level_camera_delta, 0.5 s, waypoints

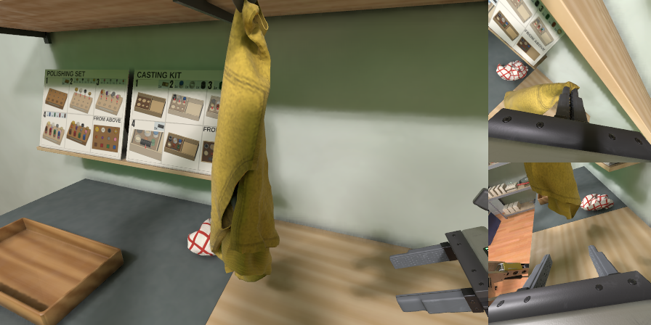R 238 295 264, -75 57 34, 41 0 91, 70. L -2 -80 343, 39 53 75, 84 -54 -6, 4. Base. Head -6 22. Camera 1307, 0 37 93, 100 0 0

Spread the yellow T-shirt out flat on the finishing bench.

R484504498502502504500 L494506500480486471501 B501500500
